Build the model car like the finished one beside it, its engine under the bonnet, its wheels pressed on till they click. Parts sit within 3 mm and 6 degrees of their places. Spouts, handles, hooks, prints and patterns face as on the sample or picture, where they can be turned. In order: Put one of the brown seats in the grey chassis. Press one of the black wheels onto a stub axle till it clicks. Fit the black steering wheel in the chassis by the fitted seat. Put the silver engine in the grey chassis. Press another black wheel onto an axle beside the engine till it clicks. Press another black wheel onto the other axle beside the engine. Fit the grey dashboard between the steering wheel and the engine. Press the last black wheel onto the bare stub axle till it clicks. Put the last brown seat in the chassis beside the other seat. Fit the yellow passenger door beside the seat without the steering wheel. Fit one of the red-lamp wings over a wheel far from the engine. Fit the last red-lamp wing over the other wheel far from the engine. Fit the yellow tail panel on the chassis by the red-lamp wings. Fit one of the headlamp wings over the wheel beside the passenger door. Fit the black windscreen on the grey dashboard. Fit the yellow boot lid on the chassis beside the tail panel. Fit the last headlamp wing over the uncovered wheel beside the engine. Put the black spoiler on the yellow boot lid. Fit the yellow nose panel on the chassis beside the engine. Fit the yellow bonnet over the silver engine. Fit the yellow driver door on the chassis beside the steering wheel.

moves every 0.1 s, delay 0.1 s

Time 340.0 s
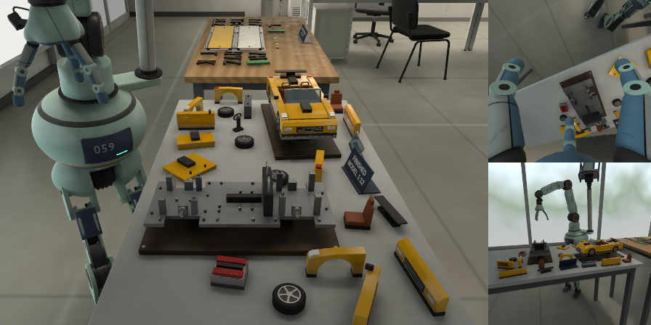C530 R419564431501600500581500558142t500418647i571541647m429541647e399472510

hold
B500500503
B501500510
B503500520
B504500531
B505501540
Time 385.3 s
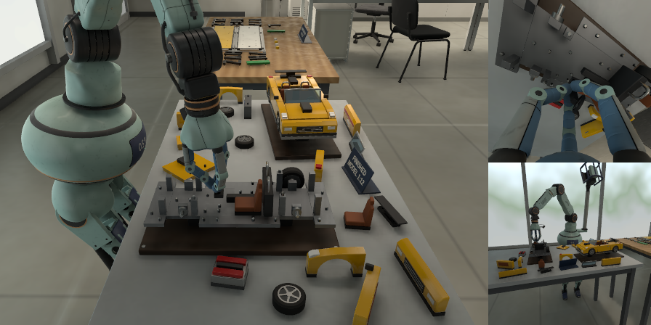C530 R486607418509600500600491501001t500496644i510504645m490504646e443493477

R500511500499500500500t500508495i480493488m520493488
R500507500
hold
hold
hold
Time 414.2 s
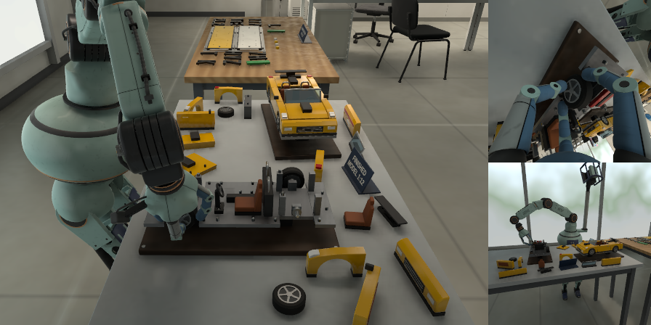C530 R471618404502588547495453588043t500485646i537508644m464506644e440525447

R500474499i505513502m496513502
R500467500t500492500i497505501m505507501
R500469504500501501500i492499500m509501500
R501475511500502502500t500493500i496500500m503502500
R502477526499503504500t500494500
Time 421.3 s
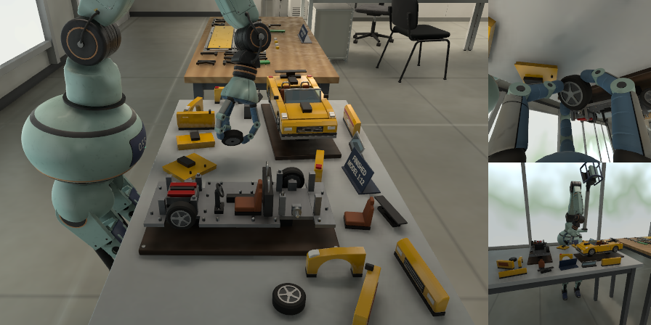C530 R491616489479589460547474416042t500481641i533508645m467509645e456487518

R473500453492514483500
R473501456494512485500
R476502462495510487500
R479503467496508490500
R482504472498505493500
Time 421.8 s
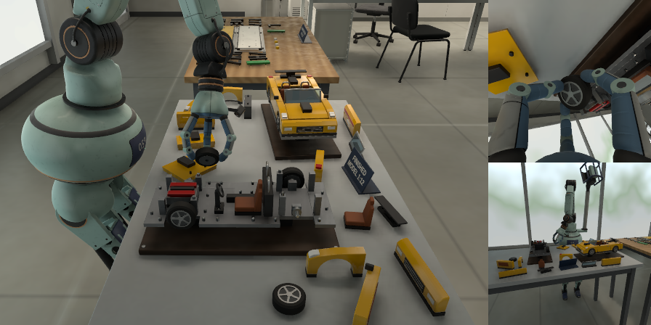C530 R477616461496587451510451413042t500481641i533508645m467509645e447483509

R486505479499503495500
R490505484499503496500
R495506492
R498506497
R500504500
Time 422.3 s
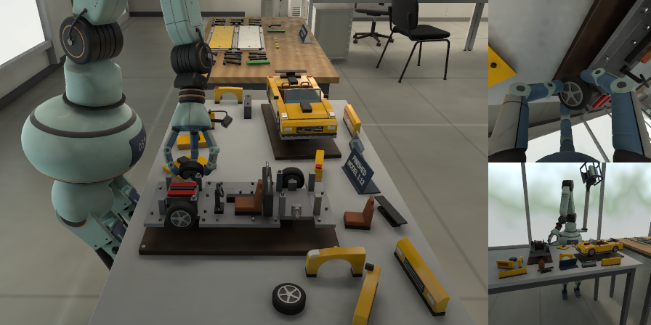C530 R470619450500586449499449414042t500481641i533508645m467509645e447484502

R500501500499500500500
hold
hold
hold
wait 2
Rt500499501i478493492m521492492
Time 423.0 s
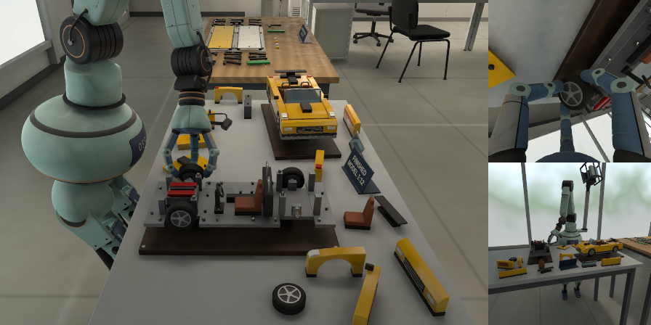C530 R470620450500586448499448414042t500481641i533508645m467509645e448484502

Rt500493503i486497497m513497497
Rt500487505i496503501m504503501
Rt500486505i500507502m500506502
Ri499508502m501507502
Ri498506501m502506501
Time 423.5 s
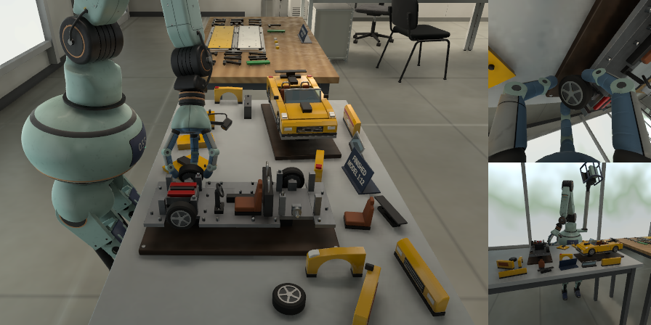C530 R470620450500586448499448414054t500468646i535511646m466511646e448484502

Ri496506500m504506500
Rt500499500i495506500m505506500
Ri494506499m506506499
Ri493505499m507504499
Ri492503499m508502499
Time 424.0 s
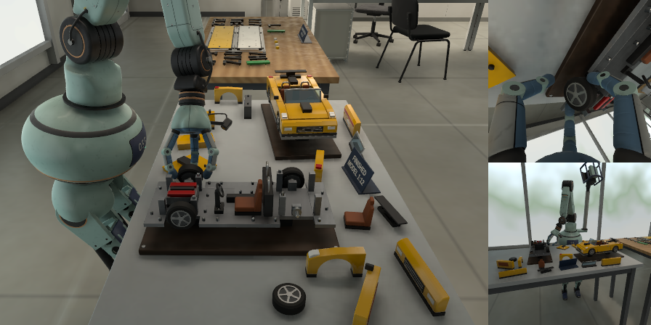C530 R470620450500586448499448414060t500465647i534520648m466521648e448484502

Rt500505500i497499499m502499499
Ri499497499m501498499
Rt500505500m501497499
Rt500505500m501499499
Rt500505500i499500500
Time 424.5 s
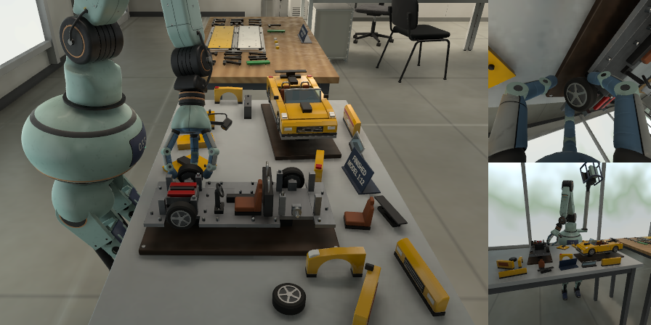C530 R470620450500586448499448414057t500470647i535519647m465520647e448484502

Rt500505500
Rt500505500m501500500
Rt500505500
Rt500505500
Rt500505500
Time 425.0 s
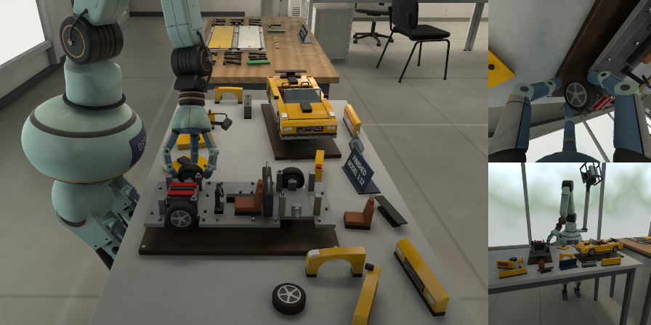C530 R470620450500586448499448414052t500478647i535520647m465520647e448484502

Rt500505500m501500500
Rt500505500
Rt500505500
Rt500505500
Rt500505500
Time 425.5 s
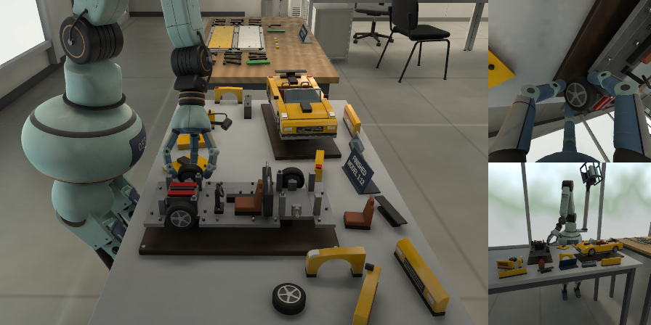C530 R470620450500586448499448414047t500485647i535520647m465520647e448484502

Rt500505500
Rt500505500
Rt500505500
Rt500505500
Rt500504497i492496498m507496498
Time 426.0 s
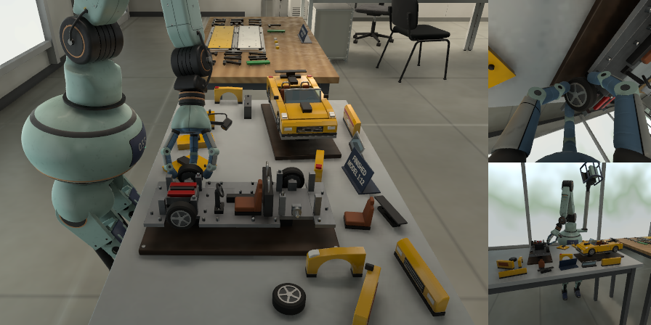C530 R470620450500586448499448414042t500493647i535520647m465520647e448484502

Rt500509493i483491494m517491495
Rt500515489i473485489m526485490
Rt500515490i471486488m529486489
Rt500512492
Rm528488489
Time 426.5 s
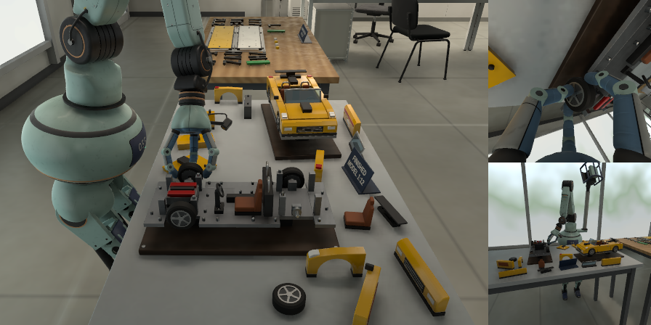C530 R470620450500586448499448414033t500499642i532516646m467516646e448484502

Rt500511493i472489489
Rm528489489
Ri471489489
hold
R500501499498500500500
R501502498492501500500
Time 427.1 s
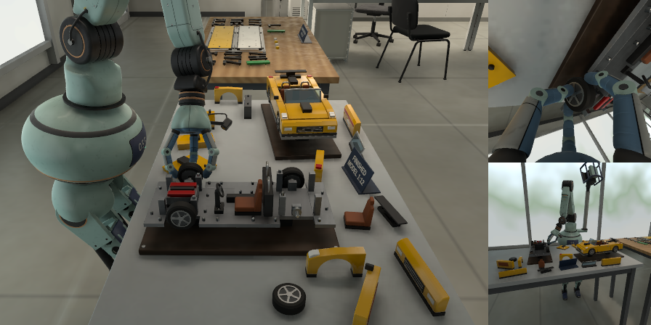C530 R470620450500585448499448415033t500499643i532515646m467516646e448484502

R501502497490502499500
R501500495
R501500494t500510493i471490488
R500500494
R500500494t500510494m529490489
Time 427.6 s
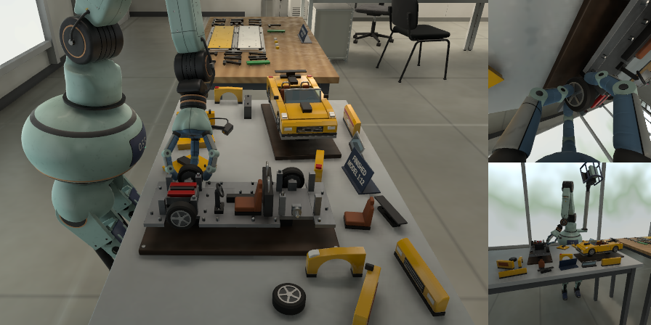C530 R470620448500580440497440420033t500499643i532515646m467516646e451487501

R500500493
R499500491i470491488
R499499490m529490488
R500498489
R500498485
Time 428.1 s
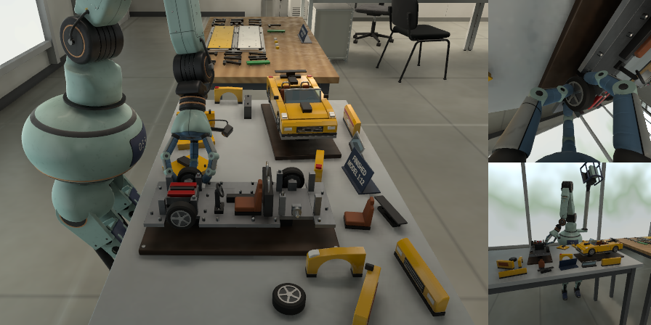C530 R470620444500580441498441420033t500498643i533515646m467515645e451487499

R500498483499500500500t500514491i473489489m527489490
R500498480t500516490
R500499479
R500500479
hold
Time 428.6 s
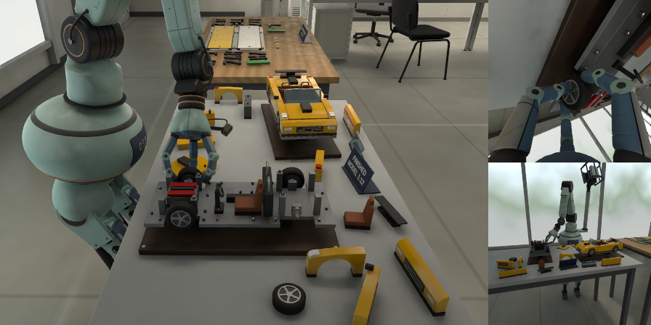C530 R470619443500581442498442419035t500492645i533509645m467509645e449486499

hold
R500501493499500500500
R500500503500500500500t500516492i479495493m521496493
R500500504t500504498i493498498m507498498
R500499503t500496501i501498500m499498500
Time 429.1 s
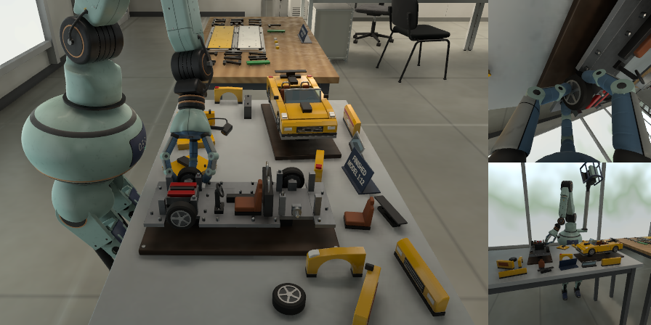C530 R470619444500582443498443418034t500495644i533511646m467511646e449486499

R499498502t500493501i502499499m497499499
R499497502t500492501i504500499m496500499
R500492502t500470502i512511500m487510500
R500486502i511514500m490512501
R500484503t500478501i505511501m497510501
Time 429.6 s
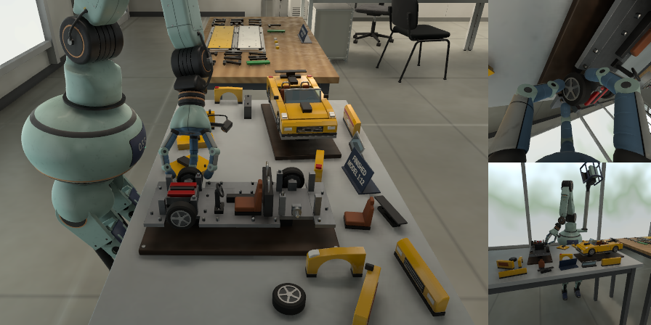C530 R470617445500582442498442418058t500475647i540515646m459515646e448485501

R501486507500499501500t500491500i497504501m504503501
R505490518501497502500i492498501m508499501
R508493531503495504500t500505500i494499500m506499500
R511497544504492506500t500505500i489495500m511495500
R514499554506488507500t500505500i489494500m510495500
